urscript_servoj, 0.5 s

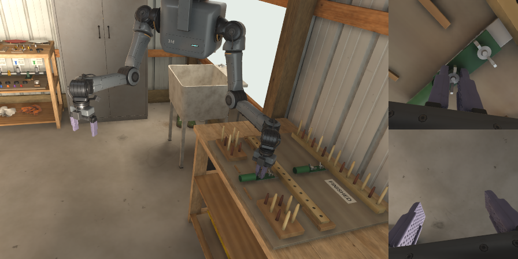R joints 33 -2 14 70 -38 -105 26, 595 -266 170, 0 0 -100, 0 100 0, 94. L joints 9 9 48 78 -47 -91 -19, 376 541 40, 0 0 -100, 29 96 0, 17. Torso joints 606. Base. Camera 1488 537 870, -82 -26 -50, -34 94 9
servoj([0.5748, -0.0346, 0.2434, 1.2241, -0.6606, -1.8331, 0.4566]) # right
rq_move(0) # right
servoj([0.1556, 0.1625, 0.8443, 1.3574, -0.8211, -1.5847, -0.3296]) # left
rq_move(209) # left
set_torso([0.606])
set_base([0.000, 0.000, 0.0000])

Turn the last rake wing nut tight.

servoj([0.5742, -0.0335, 0.2424, 1.2229, -0.6605, -1.8311, 0.4571]) # right
servoj([0.1811, 0.2579, 0.8288, 1.2441, -1.2221, -1.5281, -1.0933]) # left
rq_move(255) # left
set_base([0.000, 0.000, -0.0001])
